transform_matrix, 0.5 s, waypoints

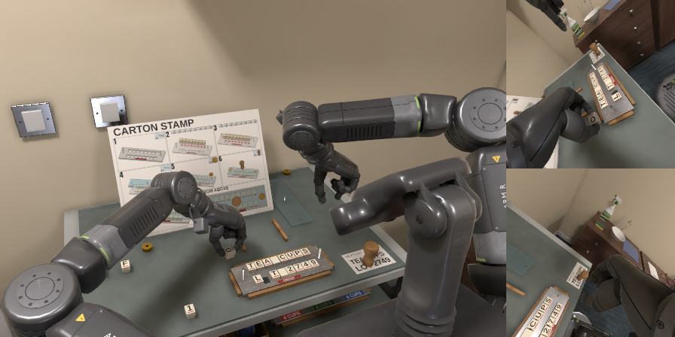R 438 -118 220, 0 -1 -100, 2 -100 1, 13, tips 16 27 125, 15 67 125, 6 44 74, -10 40 66, -22 39 59. L 489 103 87, 1 -4 -100, -7 100 -4, 9, tips 15 -31 124, 15 -64 125, 6 -45 63, -10 -41 57, -21 -40 52. Base. Camera -158 330 723, 78 -34 -52, -38 -93 4
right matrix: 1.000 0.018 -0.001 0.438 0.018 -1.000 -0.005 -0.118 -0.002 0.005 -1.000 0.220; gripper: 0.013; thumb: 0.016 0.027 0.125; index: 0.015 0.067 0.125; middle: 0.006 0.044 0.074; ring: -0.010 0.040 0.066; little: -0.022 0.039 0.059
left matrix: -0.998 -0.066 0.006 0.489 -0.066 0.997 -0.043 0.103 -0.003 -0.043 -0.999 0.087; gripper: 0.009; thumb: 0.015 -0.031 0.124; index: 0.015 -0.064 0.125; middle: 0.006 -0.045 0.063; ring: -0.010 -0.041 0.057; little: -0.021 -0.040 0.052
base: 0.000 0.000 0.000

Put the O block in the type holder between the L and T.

right matrix: 1.000 0.018 0.000 0.437 0.018 -1.000 -0.006 -0.119 0.000 0.006 -1.000 0.220; thumb: 0.015 0.027 0.125; index: 0.015 0.066 0.125; middle: 0.006 0.043 0.073; little: -0.021 0.039 0.059
left matrix: -0.795 0.606 -0.026 0.462 0.606 0.794 -0.040 0.072 -0.004 -0.047 -0.999 0.086; gripper: 0.000; thumb: 0.016 -0.041 0.121; index: 0.016 -0.054 0.122; middle: 0.006 -0.044 0.063; ring: -0.010 -0.042 0.056; little: -0.021 -0.041 0.051
